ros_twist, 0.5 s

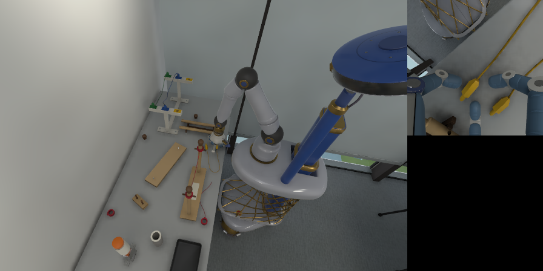R 336 -54 9, 1 0 -100, 93 38 1, 45, tips 0 -30 133, 26 15 133, -27 15 132. Base. Camera 304 786 1175, 9 -62 -78, -98 -20 5

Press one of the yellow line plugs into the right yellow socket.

twist: {linear: {x: 0.001, y: 0.000, z: -0.015}, angular: {x: 0.00, y: 0.00, z: 0.00}}
gripper: {position: 0.044}
thumb: {thumb_x: 0.000, thumb_y: 0.000, thumb_z: 0.000}
index: {index_x: -0.002, index_y: -0.003, index_z: -0.001}
middle: {middle_x: 0.003, middle_y: -0.002, middle_z: -0.001}
cmd_vel: {linear: {x: 0.000, y: 0.000}, angular: {z: 0.000}}
